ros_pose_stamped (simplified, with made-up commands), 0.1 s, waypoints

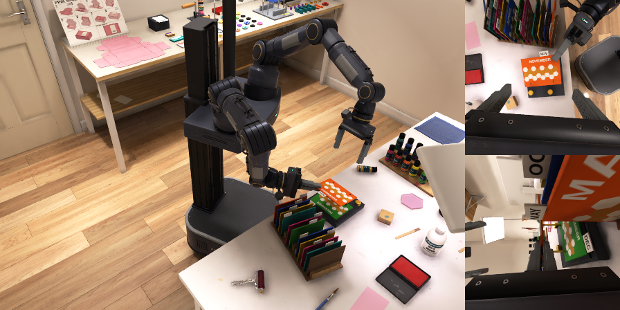R 464 -239 850, 93 33 -13, -8 -16 -98, 3. L 536 -174 997, -7 -33 -94, -80 59 -14, 110. Base. Camera 623 -1262 1826, -35 69 -64, 89 45 0
right_pose: {position: {x: 0.4645, y: -0.2388, z: 0.8501}, orientation: {x: -0.640, y: 0.394, z: -0.412, w: 0.516}}
right_gripper: {position: 0.0030}
left_pose: {position: {x: 0.5359, y: -0.1739, z: 0.9972}, orientation: {x: 0.435, y: -0.884, z: 0.135, w: 0.108}}
left_gripper: {position: 0.1100}
base: {forward: 0.0000, left: 0.0000, turn_left: 0.000}

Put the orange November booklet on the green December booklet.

right_pose: {position: {x: 0.4640, y: -0.2392, z: 0.8442}, orientation: {x: -0.642, y: 0.391, z: -0.411, w: 0.517}}
right_gripper: {position: 0.0000}
left_pose: {position: {x: 0.5353, y: -0.1733, z: 0.9978}, orientation: {x: 0.430, y: -0.886, z: 0.133, w: 0.109}}
base: {forward: 0.0006, left: -0.0003, turn_left: 0.000}
